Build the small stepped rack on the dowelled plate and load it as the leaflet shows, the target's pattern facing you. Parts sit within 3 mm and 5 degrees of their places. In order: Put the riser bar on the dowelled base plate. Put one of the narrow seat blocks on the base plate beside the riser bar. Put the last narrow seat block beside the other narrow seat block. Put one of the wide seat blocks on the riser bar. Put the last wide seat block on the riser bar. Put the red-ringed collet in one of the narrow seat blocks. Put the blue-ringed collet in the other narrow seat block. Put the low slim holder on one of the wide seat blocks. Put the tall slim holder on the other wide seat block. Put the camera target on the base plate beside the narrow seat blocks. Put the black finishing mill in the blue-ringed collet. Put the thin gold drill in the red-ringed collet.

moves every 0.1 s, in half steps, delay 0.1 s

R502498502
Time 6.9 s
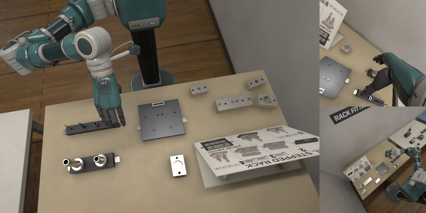C567 R461641311500600499516499401096t515488623i521606624m504606625r487607622l472604602e381621350

hold
Ri501500500r500489501l500498501
Ri502500500m501500500r500458494l502476507
Ri502500500m502500500r502437467l506446496
Rm502500500r503451448l507440468
Rl505463455
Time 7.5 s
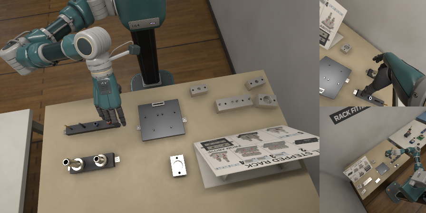C567 R461641311500600499515499401096t515488623i523605624m505606625r488561612l474575609e381621350

Rl501490466
Rl500500486
Rr500500495l500501494
R502498502
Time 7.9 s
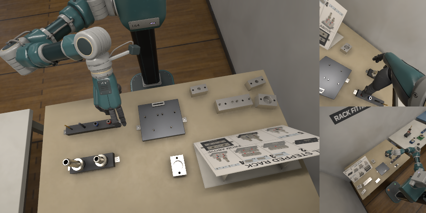C567 R461641311500600499515499401096t515488623i523606624m506606625r490540571l478538563e381621350

R502490502r500500498e498492502
R501476504r500500499e498478502
R503464505e498466502
R503456505e500462500
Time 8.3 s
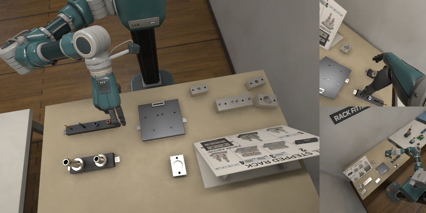C567 R461639311500600500515500401096t515488623i523606624m506606625r490540567l479539560e381619350

R502448502e500458500
R502446502e500454500
R502450502e498454502
R504458503e498458502
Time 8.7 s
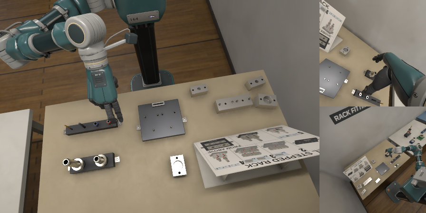C567 R461629311500600499515499401096t515488623i523606624m506606625r490540566l479539560e381610350

R502462502e498464502
R501464504e498466502
R501464504e498466500
R503458505e498460500
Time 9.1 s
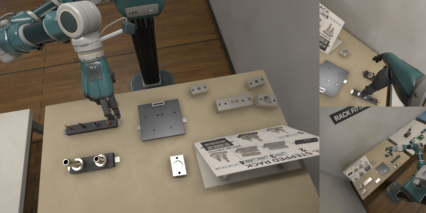C567 R461621311500600500515500401096t515488623i523606624m506606625r490540566l479539560e381602350

R504454503e498456500
R504452503e498454502
R502456502e498460502
R502462502e498464502
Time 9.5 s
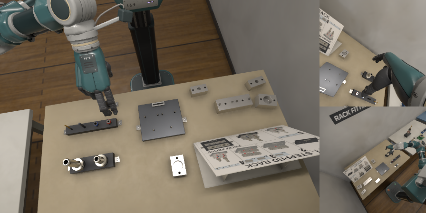C567 R461612311500600499515499401096t515488623i523606624m506606625r490540566l479539560e382593350

R502460502e498464502
R501464504e498466502
R501464504e498466502
R503464505e498466500
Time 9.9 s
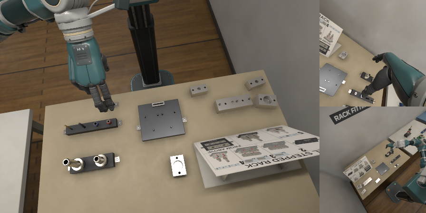C567 R461604311500600500515500401096t515488623i523606624m506606625r490540566l479539560e381586350

R504458503e498460500
R504452503e500454500
R502450502e498454502
R502454502e498458502
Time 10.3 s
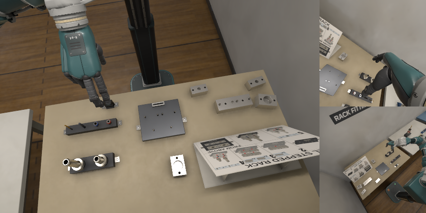C567 R461596311500600499515499401096t515488623i523606624m506606625r490540566l479539560e382577350

R501464504e496464501
R501476504e494470503
R502486502
R502496502
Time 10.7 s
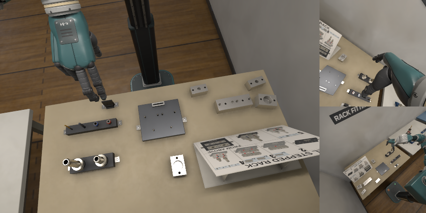C567 R461588311500600499516499401096t515488623i523606624m506606625r490540566l479539560e381569350

hold
hold
hold
hold
R503498505
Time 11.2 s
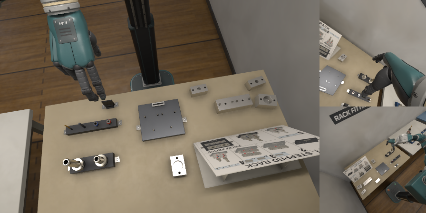C567 R461588311500600500515500401096t515488623i523606624m506606625r490540566l479539560e381569350

R507502505503500496500
R513508508505500493500
R519516511508502487500
R524522514513502480500
R532526519518504474500
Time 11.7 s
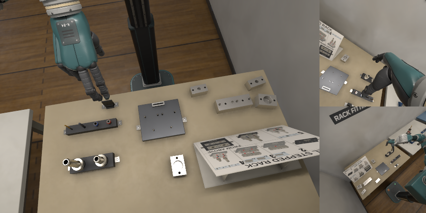C567 R463590312505600503515502401096t515488623i523606624m506606625r490540566l479539560e381570350

R537530523523506469500
R543532528527506465500
R546532533532508460500
R550530535539512455500
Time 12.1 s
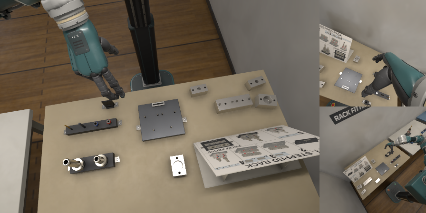C567 R471596316525595517513514402096t515488623i523606624m506606625r490540566l479539560e380577350

R553526540543516452500
R553520540550520448500
R549512539556524445500
R545506537564528444500
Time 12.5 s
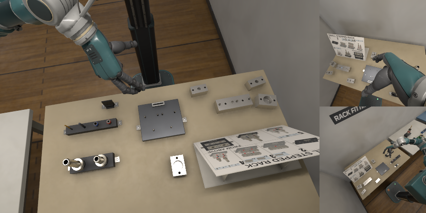C567 R482600324557573538512538408096t515488623i523606624m506606625r490540566l479539560e378587352

R540496532571532443500
R533490523577534442500
R523486511583538441500
R512484498591540442500
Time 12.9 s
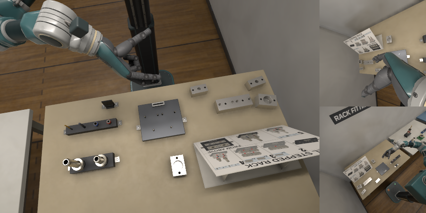C567 R491598330586523546517572433096t515488623i523606624m506606625r490540566l479539560e375599357

R498484484597542443500e479562550
R486488470601544443500e478560556
R472500458605544444500e478556559
R455512445607546442500e477548563
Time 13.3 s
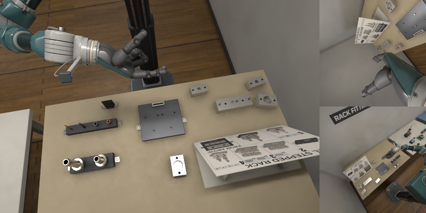C567 R492593326592464513538591481096t515488623i523606624m506606625r490540566l479539560e371611367

R440530437611546443500e476546567
R429548433611548443500e476540569
R416570436611548443500
R407590443611550441500
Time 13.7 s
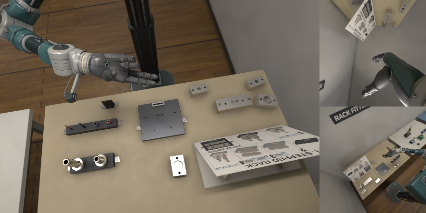C567 R479598311566446448572564526096t515488623i523606624m506606625r490540566l479539560e366619379

R397608453609552441500
R392622467605556442500
R387634484601558443500e480508572
R386642504597562443500e478500570
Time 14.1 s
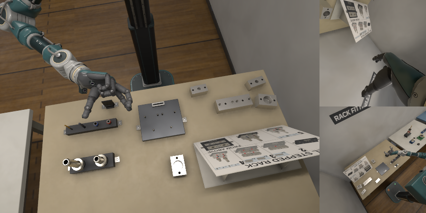C567 R457620298523488403597506522096t515488623i523606624m506606625r490540566l479539560e361623393

R384644524593566444500e479494566
R383640544591574442500e480490560
R385624555585580443500e481484552
R399598561574582446500e485482538
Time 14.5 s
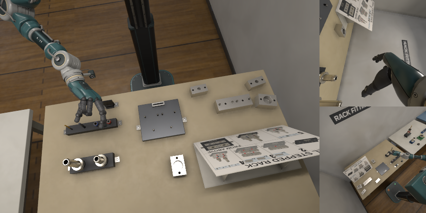C567 R431652302488551415589468468096t515488623i523606624m506606625r490540566l479539560e357622407

R415568557562580450500e486482526
R432542551549578454500e490484515
R445522545538574461500e491486507
R458510541531570466500e494488501
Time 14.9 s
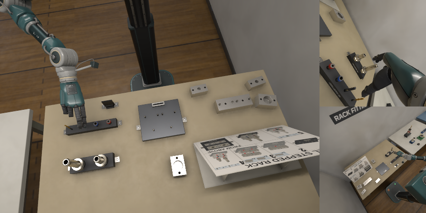C567 R412669314478588458543470415096t515488623i523606624m506606625r490540566l479539560e354619413

R466500538525566469500e494490497
R473492533520560473500e497490495
R479490531517554478500e497492494
R484486526515548482500e497492494
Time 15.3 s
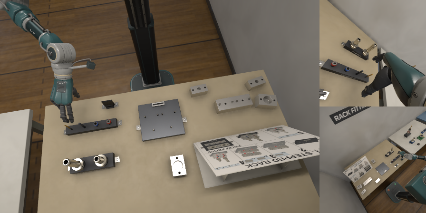C567 R404671323487598485493484402096t515488623i523606624m506606625r490540566l479539560e353617413

R486486524512542486500e497492494
R489486523510538489500e495492495
R491488521507532491500e497494495
R496490518505524493500e498494498
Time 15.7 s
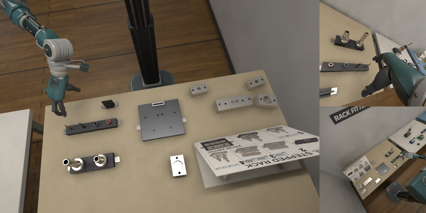C567 R401669329496600496462495408096t515488623i523606624m506606625r490540566l479539560e352616412

R496492514505518495500e498496500
R499494510502514498500e498498500
R499496506
R501498504500502500500
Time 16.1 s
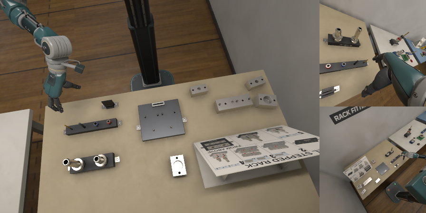C567 R400668332500600500449500414096t515488623i523606624m506606625r490540566l479539560e352616412

hold
hold
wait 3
R506498503
hold
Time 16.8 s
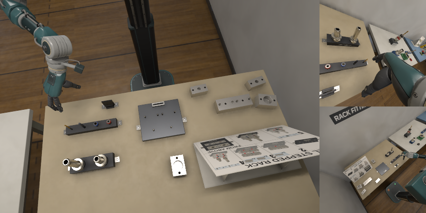C567 R399668332500600500448500415096t515488623i523606624m506606625r490540566l479539560e352615412

hold
hold
B500500501
B502502506
B504506515
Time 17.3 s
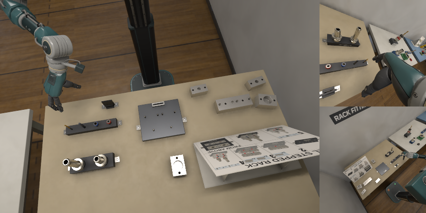C567 R400667332500600500448500415096t515488623i523606624m506606625r490540566l479539560e352616411

B508510526
B511514537
B514518547
B515522556
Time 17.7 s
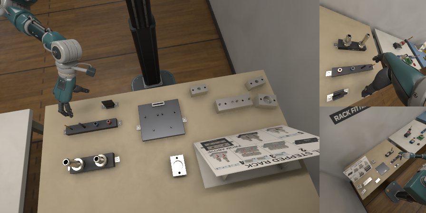C567 R413667325500600499455500411096t515488623i523606624m506606625r490540566l479539560e358616402

B517525563
B519527570
B521529576
B522531581
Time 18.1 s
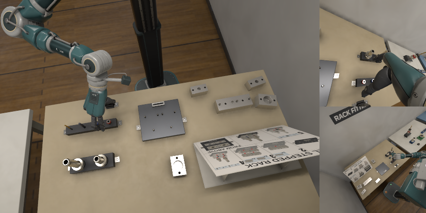C567 R447667312500600500472500404096t515488623i523606624m506606625r490540566l479539560e377616379

B522533584
B522534586
B523534587
B523533586
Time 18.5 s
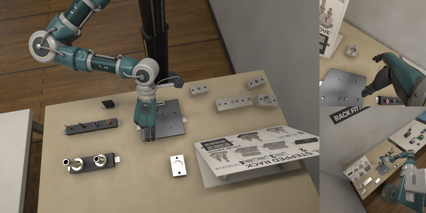C567 R493668304500600500495500400096t515488623i523606624m506606625r490540566l479539560e409616354

B522532583
B521531580
B520529575
B519527569
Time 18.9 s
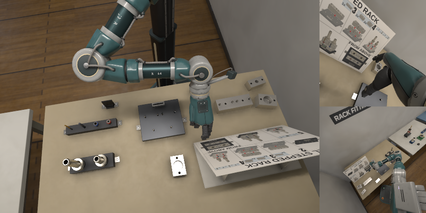C567 R538668308500600500519500402096t515488623i523606624m506606625r490540566l479539560e445616336

B517524561
B515520553
B512516544
B509513534
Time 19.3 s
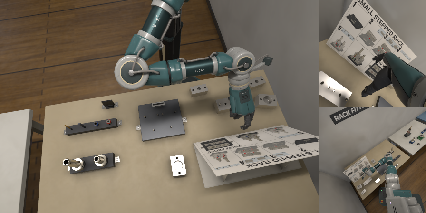C567 R570667317500600500535500406096t515488623i523606624m506606625r490540566l479539560e476615329

B507509524
B504505513
hold
hold
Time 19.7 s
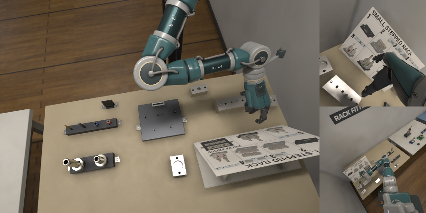C567 R581667322500600500540500409096t515488623i523606624m506606625r490540566l479539560e488615328

hold
hold
hold
R499512518500502500500t500503501i500494501m500497500
